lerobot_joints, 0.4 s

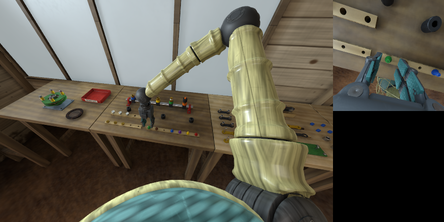R joints 124 27 38 115 108 49 100, 656 -115 61, 0 0 -100, -54 -84 0, 44. Torso joints 662. Head -22 43. Camera 127 -32 666, 67 -28 -69, -38 -93 0
{"j1.pos": 123.8, "j2.pos": 27.5, "j3.pos": 38.4, "j4.pos": 115.2, "j5.pos": 108.2, "j6.pos": 49.1, "j7.pos": 99.9, "grip.pos": 39, "t1.pos": 662.4, "pan.pos": -22.3, "tilt.pos": 43.3}

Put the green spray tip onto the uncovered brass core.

{"j1.pos": 123.7, "j2.pos": 27.5, "j3.pos": 38.4, "j4.pos": 115.2, "j5.pos": 108.1, "j6.pos": 48.9, "j7.pos": 99.9, "grip.pos": 39, "t1.pos": 662.4, "pan.pos": -22.3, "tilt.pos": 43.2}
